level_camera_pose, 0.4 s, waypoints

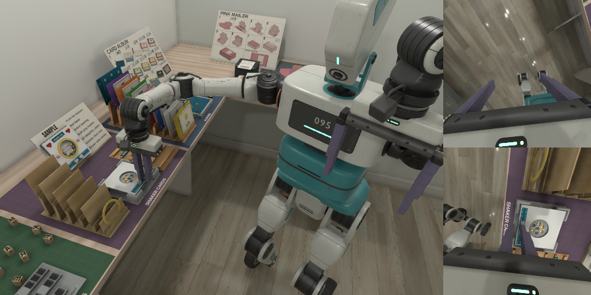R -222 698 714, 0 100 0, -95 0 31, 18. L 278 385 388, 0 100 0, -76 0 65, 128. Base. Camera 1603, 3 62 78, 100 -4 0
R444675428500600500405500531018 L570596347500600500424500565128 B500500500

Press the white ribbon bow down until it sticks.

R444677429500600500405500531018 L569596347
